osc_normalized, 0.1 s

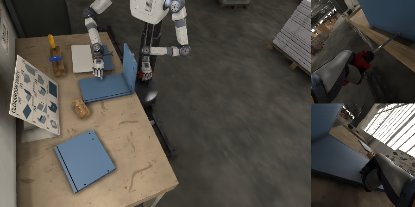R 631 -51 874, 39 26 -88, 73 50 47, 0, tips 21 44 80, 17 51 125, 6 44 74, -10 40 66, -22 39 60. L 391 180 810, 14 1 -99, -75 -66 -12, 2, tips 12 -36 122, 21 -59 123, 4 -47 121, -13 -54 122, -29 -61 109. Base. Camera 1463 597 1888, -63 -15 -76, -42 89 16

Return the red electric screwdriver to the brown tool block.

[0.000, 0.000, 0.000, 0.000, 0.000, 0.000, 1.00, 0.000, 0.000, 0.000, 0.000, 0.000, 0.000, 0.000, 0.000, 0.000, 0.000, 0.000, 0.000, 0.000, 0.000, 0.000, 0.006, -0.001, 0.001, 0.000, 0.000, 0.000, 1.00, 0.000, 0.000, 0.000, 0.000, 0.000, 0.000, 0.000, 0.000, 0.000, 0.000, 0.000, 0.000, 0.000, 0.000, 0.000, 0.000, 0.000, 0.000]
